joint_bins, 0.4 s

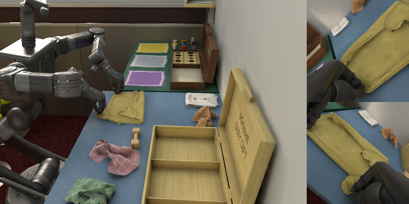R joints 110 26 -109 138 -131 85 -69, 374 -45 816, 0 0 -100, 99 12 0, 0, tips 14 38 125, 22 49 125, 2 48 125, -13 47 121, -28 49 109. L joints 99 57 -100 137 46 -74 80, 427 167 816, 1 0 -100, -99 13 -1, 0, tips 14 -41 125, 21 -51 126, 4 -50 125, -13 -47 122, -28 -49 109. Torso joints 181. Base. Camera 767 -1340 1561, -8 88 -47, 100 8 -1

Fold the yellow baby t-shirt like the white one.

132 129 132 129 135 129 126 0 128 128 128 128 127 127 128 128 128 128 128 128 128 128 128 129 129 129 128 130 127 127 0 128 128 128 128 128 128 128 128 128 128 128 128 128 128 128 128 128 128 128
